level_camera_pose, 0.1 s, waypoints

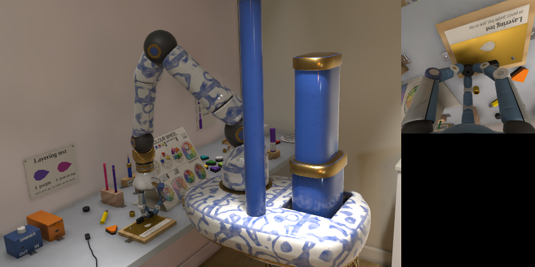R -212 604 1280, 0 100 0, -99 0 -15, 20, tips 0 -18 147, 16 9 147, -16 9 146. Base. Camera 644, -2 26 97, 100 6 0
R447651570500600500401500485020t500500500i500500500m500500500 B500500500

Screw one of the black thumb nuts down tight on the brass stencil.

R447651570501600500404501529006t500512494i487492494m514493493
